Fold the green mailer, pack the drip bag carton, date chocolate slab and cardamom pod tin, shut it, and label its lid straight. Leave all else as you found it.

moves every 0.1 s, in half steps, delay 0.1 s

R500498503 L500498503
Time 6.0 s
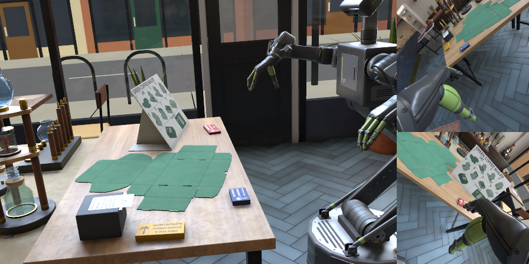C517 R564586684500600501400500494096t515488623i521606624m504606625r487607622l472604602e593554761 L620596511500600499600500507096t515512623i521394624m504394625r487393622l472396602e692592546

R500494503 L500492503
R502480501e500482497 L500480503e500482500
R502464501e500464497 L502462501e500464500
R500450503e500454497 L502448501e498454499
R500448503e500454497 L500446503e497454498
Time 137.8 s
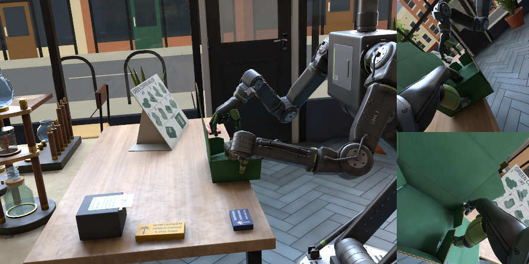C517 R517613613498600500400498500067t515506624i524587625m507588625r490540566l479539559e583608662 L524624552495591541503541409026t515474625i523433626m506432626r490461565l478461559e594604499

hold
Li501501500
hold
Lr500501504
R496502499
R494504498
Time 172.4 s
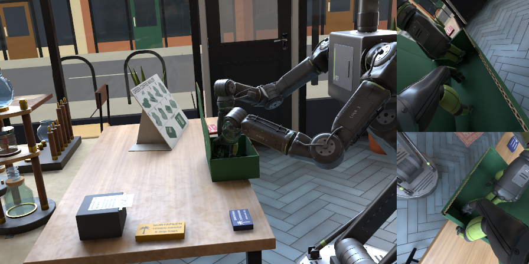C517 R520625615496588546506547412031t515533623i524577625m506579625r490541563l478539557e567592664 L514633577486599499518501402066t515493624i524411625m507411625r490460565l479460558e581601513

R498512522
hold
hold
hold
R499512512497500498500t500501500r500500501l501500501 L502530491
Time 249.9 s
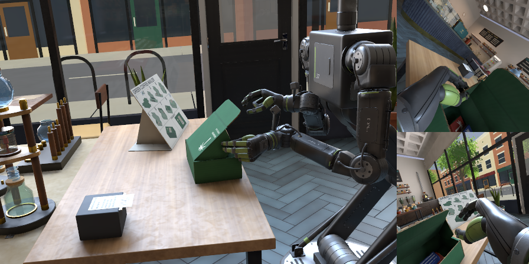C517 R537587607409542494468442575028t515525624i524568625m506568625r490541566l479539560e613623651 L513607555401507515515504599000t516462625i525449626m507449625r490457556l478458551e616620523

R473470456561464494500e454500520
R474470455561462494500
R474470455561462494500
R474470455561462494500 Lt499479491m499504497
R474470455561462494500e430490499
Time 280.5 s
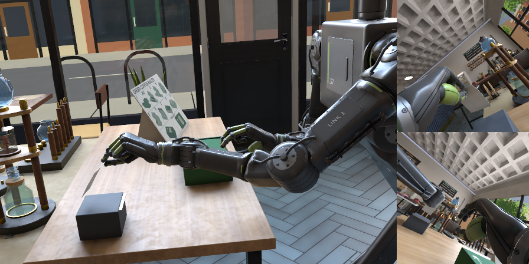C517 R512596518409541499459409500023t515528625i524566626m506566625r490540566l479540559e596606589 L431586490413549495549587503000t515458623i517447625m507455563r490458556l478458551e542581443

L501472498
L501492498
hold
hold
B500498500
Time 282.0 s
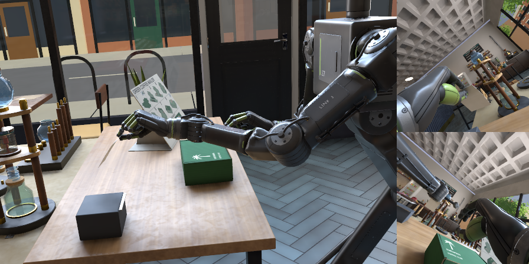C517 R518597558409541498459409499023t515528625i524566626m506566625r490540566l479540559e600606631 L437583529413549494548587504000t515458623i517447625m507455563r490458556l478458551e548580483

B487438503
B488441503
B489445503
B490450503
B491456502
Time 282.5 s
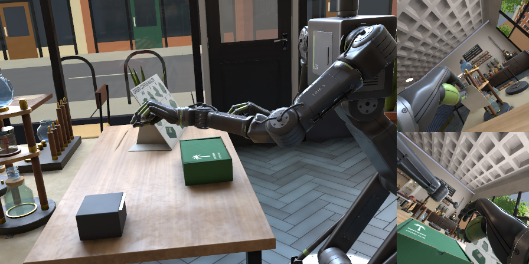C517 R522597589409541497459409499023t515528625i524566626m506566625r490540566l479540559e603606662 L441583559413549492548587504000t515458623i517447625m507455563r490458556l478458551e553580514

B493464502
B495472501
B496481501
B498491501
Lt502493498r500499500
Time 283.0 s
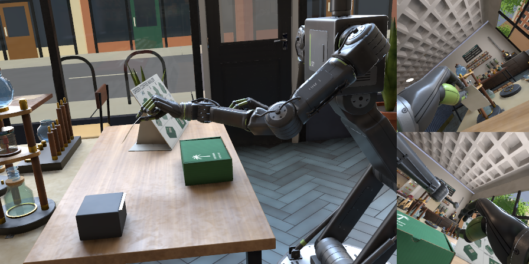C517 R523597602409541497459409499023t515528625i524566626m506566625r490540566l479540559e604606675 L442583572413549492548587504000t515458623i517447625m507455563r490458556l478458551e555580527

hold
hold
hold
hold
L503496502
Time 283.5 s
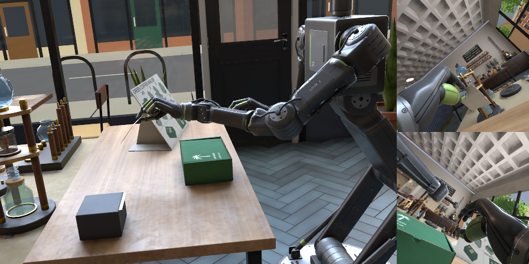C517 R523597601409541497459409499023t515528625i524566626m506566625r490540566l479540559e604606675 L442583571413549492548587504000t515458624i517448625m507455563r490457556l478458551e555580527

hold
hold
R488462496512502491500t500497500i500503500m500503500
R473426492522504482500
R470410490524506478500e458516440
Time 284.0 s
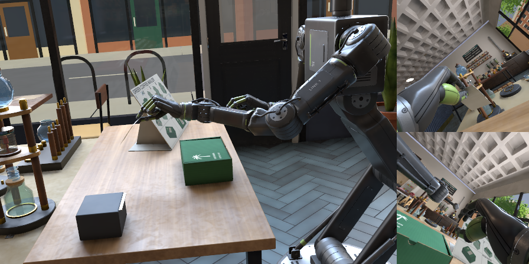C517 R520589601412547502453412492027t515526625i524568626m506568625r490540566l479540559e603607671 L442583572413549492548587504000t515458624i517448625m507455563r490457556l478458551e555580527

R470412490524506478500e440512428
R470412490526506480500e426506415
R470412490527504478500e415496404
R469414488527504478500e390476407
R469424491526500477500e381458425 L507498498500502500500
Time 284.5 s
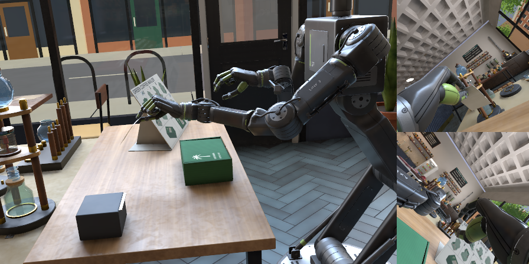C517 R512567599423561519436427476029t515525625i524569626m506569625r490540566l479540559e581607648 L442583571413549492548587505000t515458624i517448625m507455563r490457556l478458551e555580527

R462476501522480472500e418464485 L528504484492516501500
R453530512517460465500e460480548 L553510470484530501500
R451554518513452464500e474484579 L567514463482536501500
R450558519511450463500e475476582 L572514470484534501500
R447560520511448460500 L581514500496514502500
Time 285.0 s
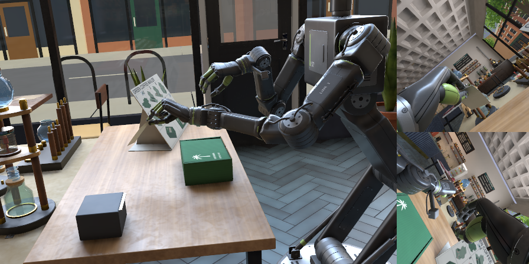C517 R499573600441580509431456443029t515525625i524569626m506569625r490540566l479540559e566599657 L455585565413548507546587483000t515458624i517448625m507455563r490457556l478458551e564582505

R445562518511448460500 L594514535508494506500
R444564520509450459500 L601516556512482507500e544558531
R443562522509450459500 L603512557515478507500e541556545
R443562519511450460500 L601512556517478508500e544556554
R445562516509450462500 L599512552517478508500e548554562
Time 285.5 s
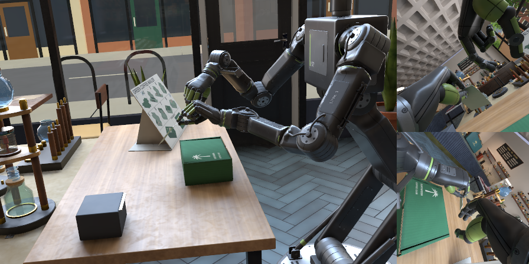C517 R485590604474597498455486412029t515525625i524569626m506569625r490540566l479540559e554587668 L481589577409543500543590498000t515458624i517448625m507455563r490457556l478458551e577595512

R449558514508454463500 L593510547515480507500e545546563
R454552510509460469500 L584508542514482505500e540536559
R467538507507470478500 L565506533511486506500e530526549
R486518505504484488500 L535502517
hold
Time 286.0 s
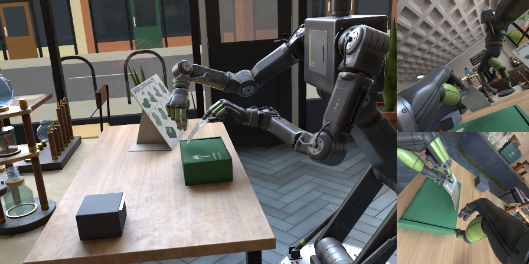C517 R476602607500600500484500401029t515525625i524569626m506569625r490540566l479540559e541574661 L499592586408539492538592513000t515458624i517448625m507455563r490457556l478458551e586604524

hold
hold
hold
hold
R504498498
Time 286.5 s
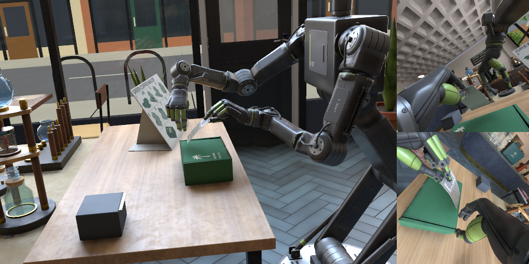C517 R476602607500600501484501401029t515525625i524569626m506569625r490540566l479540559e542574661 L499592586408539492538592513000t515458624i517448625m507455563r490457556l478458551e586604524

L503498500
hold
hold
hold
L501514498501502498500
L501530498502504497500
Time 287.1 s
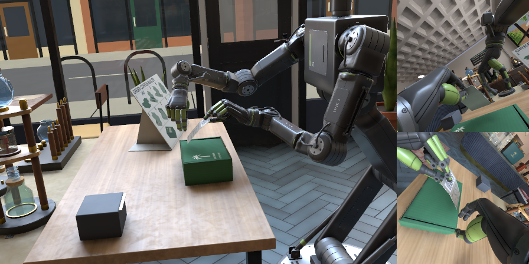C517 R476602607500600501484501401029t515525625i524569626m506569625r490540566l479540559e542575661 L499593586408539492538592513000t515458624i517448625m507455563r490457556l478458551e586604524

L501532498
L504526498
L513524500
L520526500
L522528502
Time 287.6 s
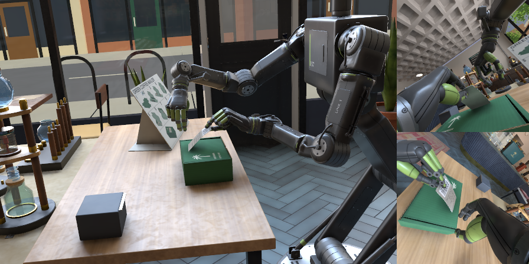C517 R476602607500600501484501401029t515525625i524569626m506569625r490540566l479540559e542575661 L501601586409540494539591513000t515458624i517448625m507455563r490457556l478458551e589605524

L519530502
L516530499
L513526500
L508516499
L504504501
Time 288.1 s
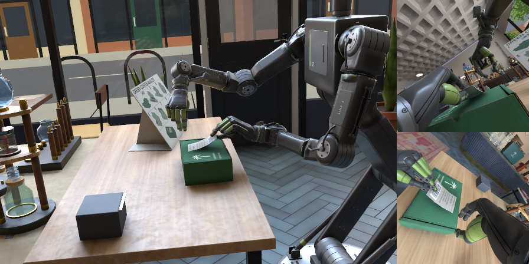C517 R476602607500600501484501401029t515525625i524569626m506569625r490540566l479540559e542575661 L504609587409540494539591513000t515458624i517448625m507455563r490457556l478458551e592606524

hold
hold
L500498503500492500500
L501498508500488500500
L502498507500490500500
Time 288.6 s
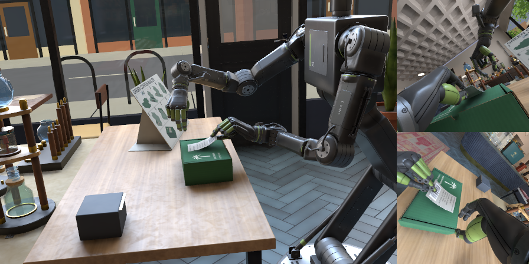C517 R476602607500600501484501401029t515525625i524569626m506569625r490540566l479540559e542575661 L504609588409540489538591515000t515458624i517448625m507455563r490457556l478458551e592607528

L502498501e492498507
hold
hold
hold
hold
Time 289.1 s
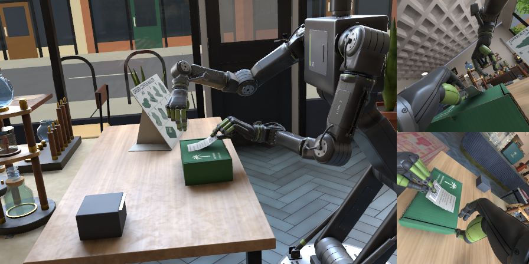C517 R476602607500600501484501401029t515525625i524569626m506569625r490540566l479540559e542575661 L504609588409540488538591515000t515458624i517448625m507455563r490457556l478458551e591606529

R510504470
R518512441
R524516427
R524516427
R522516429
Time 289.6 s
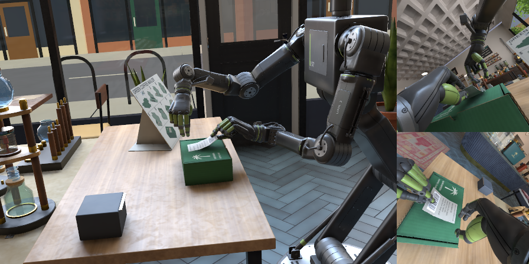C517 R480606593500600501484501401029t515525625i524569626m506569625r490540566l479540559e542577654 L504609588409540488538591515000t515458624i517448625m507455563r490457556l478458551e591606529

R520516435
R515526461
R510532487
R507532501
R504524501
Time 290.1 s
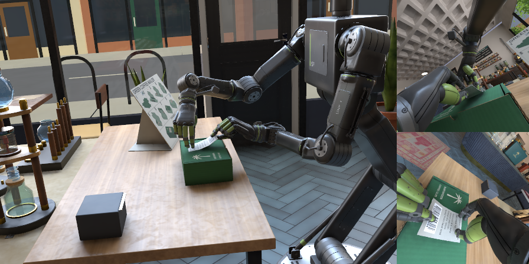C517 R483613584500600501484501401029t515525625i524569626m506569625r490540566l479540559e544581649 L504609588409540488538591515000t515458624i517448625m507455563r490457556l478458551e591606529

hold
R502508501500500500500 Lt501491497
R502508501
Rt500501500
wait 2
Ri500501499 Lt501496498i501505498
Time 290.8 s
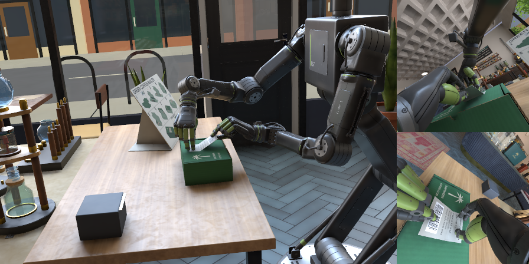C517 R483614584500600500484500401029t515525625i524568625m506568625r490540566l479540559e545581649 L504609588409540488538591515000t515458624i517448625m507455563r490457556l478458551e591606529

Lt501500500i500501500
Lt500502500i500498500
Lt500504500i499496500
Rt499502499i500500501 Lt500511500i499489499m500500502r500501502l500501501
Lt500513500i499489500m500500504r500503503l501502505
Lt500513500m500501504r500502506l500501503
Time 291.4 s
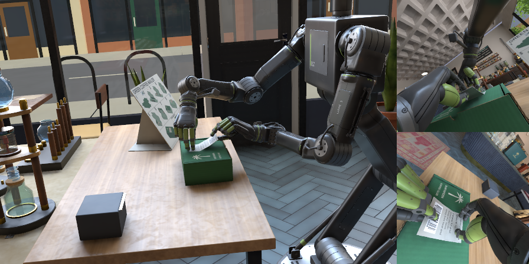C517 R483614584500600500484500401028t515525624i524569625m506568625r490540566l479540559e545581649 L504609588409540488538591515005t514468624i516439624m507455565r490459558l478459552e591606529

Ri500499500 Lt500510500i499496501m500501507r500501504l501502506
Lt501506500m500500504r500500503
Lm500499504r500500502
Rt500500501 Lt502501501m500500502r500500502l500500502
Lt502499501m500500502r500500502
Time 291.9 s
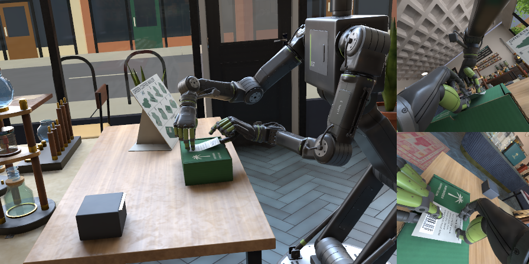C517 R483614584500600500484500401027t515526624i524568625m506568625r490540566l479540559e545581649 L504609588409540488538591515017t514477624i515434626m507456571r490460563l479461558e591606529

L510498503t502497501m499500502r500500502
Rm501502501 L528498504t502496500r500500502
Rt500499500 L548494507t502496500m500500502r500500502l501500501
Rt500498500 L564490506t500497500
L575478508t499498500
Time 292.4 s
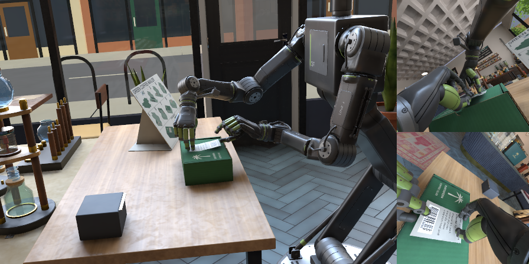C517 R483614584499600500484500401026t515527624i524568625m507568625r490540566l479540559e545581649 L513608589409540488538591515013t516473625i515434626m506456574r490460566l479461560e596608528

Ri500501501 L585466508500500500500
Rt500498501m500502501 L588452510
Rt500497501i500501500 L585440511e536506500
Rm499502501 L564448506e522504502
L529474502
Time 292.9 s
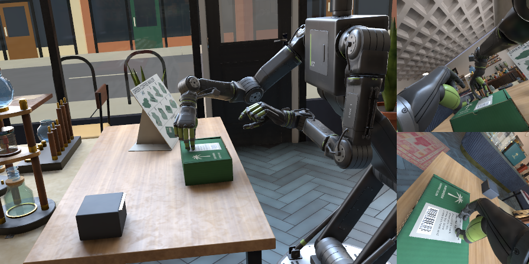C517 R483614584499600500484500401027t515526624i524568625m507568625r490540566l479540559e545581649 L535596592409541488539591515012t515472625i515435626m507456574r490460566l479461560e606610527

L506492499
hold
Rt500497500
Rt500496500 L500500500
hold
L500500503
hold
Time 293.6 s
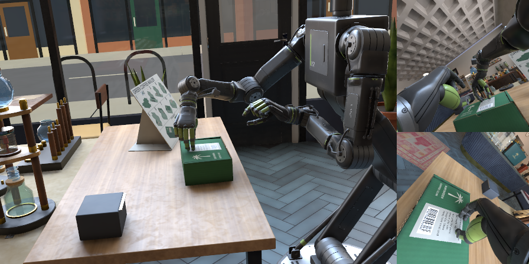C517 R483614584499600500484500401028t515525624i524568625m506568625r490540566l479540559e545581649 L535595592409540488538591515012t515472625i515435626m507456574r490460566l479461560e607610528

L502500501
Rt501497501
hold
R505504504
R509492505
R518480503
R525486504t500501500
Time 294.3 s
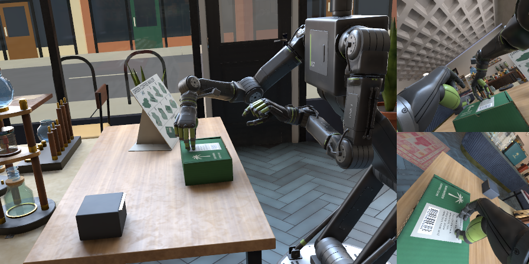C517 R484613585500600500484500401032t515523625i524568625m506570626r490540566l479540559e545581650 L535595592409540488538591515012t515472625i515435626m507456574r490460566l479461560e607610528

R528502504t500502499m500499499
R519514502
R507518501
R500512500t499501500
R502504501
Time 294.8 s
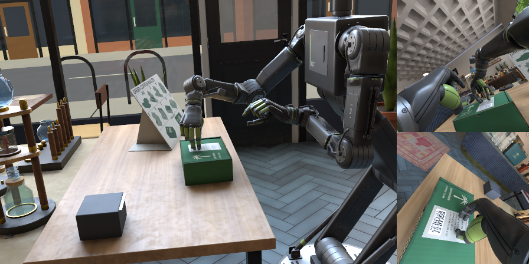C517 R488614585499600500484500401029t516524624i524568625m506568625r490540566l479540559e547584652 L535595592409540488538591515012t515472625i515435626m507456574r490460566l479461560e607610528

R510492503t500506499i500497499m500498499r500500499
R520478503t500512498i499494499m500495499r500500497l500500497
R526484502t500499500i500501500m501500500r500500501l500500501e503500525
R529502502i500503501m500502501r500500501e508502526
R519514502l500500502e509508515
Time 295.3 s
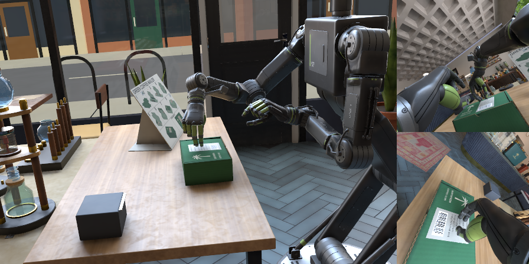C517 R492612586500600501484501401021t515530623i523566625m506566624r490540565l479539558e549585656 L535595592409540488538591515012t515472625i515435626m507456574r490460566l479461560e607610528

R506518499t500497501
R501514498
R503504500
R513490500
R522478502m501501501
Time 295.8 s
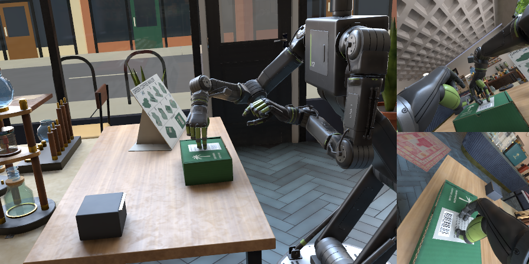C517 R494614586500600500484500401028t515525624i523568625m506568625r490540566l478540559e549586657 L535595592409540488538591515012t515472625i515435626m507456574r490460566l479461560e607610528

R528484504
R528502504
R519516502m500499500 L503498500
R508520499
R501514498
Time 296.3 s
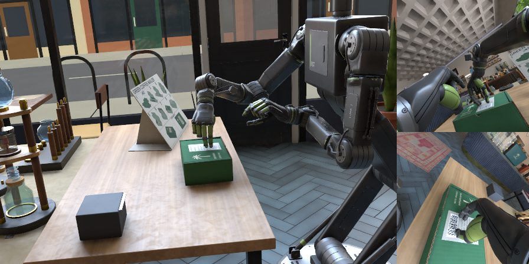C517 R500614586500600500484500401029t515525625i523568625m507568626r490540566l478540559e552588659 L535595592409540488538591515012t515472625i515435626m507456574r490460566l479461560e607610528

R503506500
R509490502m499501500
R519478502
R524482501m500501500
R526500502
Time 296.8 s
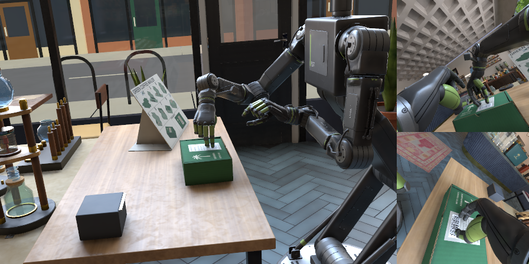C517 R502612586500600500484500401029t515525625i523568625m506568625r490540566l478540559e553589660 L535595592409540488539591515012t515472625i515435626m507456574r490460566l479461560e607610528

R519516502
R507522501
R501514498
hold
hold
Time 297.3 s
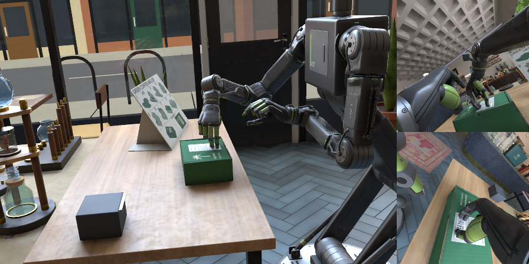C517 R505614587500600500484500401029t515525625i523568625m506568625r490540566l478540559e555590661 L535595592409540488538591515012t515472625i515435626m507456574r490460566l479461560e607610528

R502482501t499488499i500513499m500513500
R502454504t499481499i500520499m500521500
R503428522t500484500i500515500m500517500
R508422549t500493500i500506500m500506500
R511426574
